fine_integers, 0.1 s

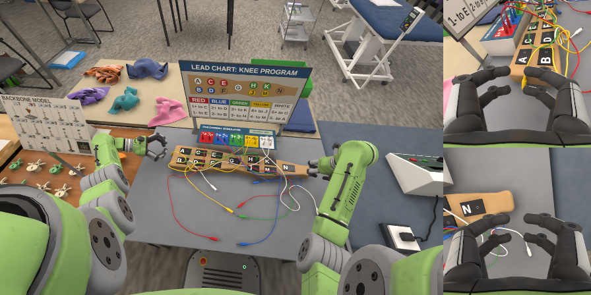R 491 -363 870, 25 -5 -97, -18 -98 0, 19, tips 18 -18 131, 18 18 131, -18 18 130, -18 -18 131. L 567 330 839, 32 -84 -43, -94 -22 -27, 19, tips 18 17 131, 18 -18 131, -18 -18 131, -18 18 131. Base. Camera 106 10 1545, 57 6 -82, 11 -99 0
49060,-36257,87009,30797,-2749,4044,1935,1840,-1771,13065,1842,1765,13063,-1842,1811,13040,-1842,-1775,13070,56705,33003,83901,16957,-15894,13148,1889,1838,1716,13081,1842,-1773,13077,-1842,-1783,13061,-1842,1792,13076,0,0,0

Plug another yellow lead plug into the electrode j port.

49040,-36282,87010,30795,-2753,4035,1898,1839,-1806,13057,1842,1798,13055,-1842,1844,13075,-1842,-1817,13019,55546,33578,82249,17030,-16005,12894,1884,1840,1714,13081,1842,-1767,13079,-1842,-1803,13074,-1842,1779,13067,0,0,-3
